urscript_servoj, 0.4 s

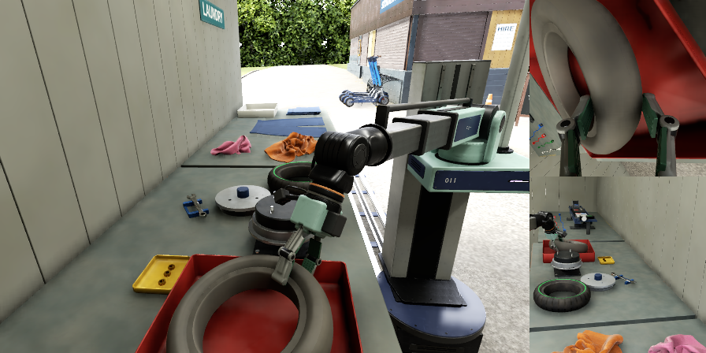R joints 40 94 143 143 0 -61 90, 713 -561 85, 42 -35 -83, -64 54 -55, 58. Torso joints 528. Base. Camera 1134 -547 429, -93 -12 -36, -12 99 -3
servoj([0.7037, 1.6462, 0.143, 0.143, 0.0072, -1.0633, 1.5674])
rq_move(101)
set_torso([0.528])
set_base([0.000, 0.000, 0.0000])

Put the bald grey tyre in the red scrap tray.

servoj([0.7017, 1.5981, 0.142, 0.142, -0.0007, -1.0748, 1.5685])
rq_move(124)
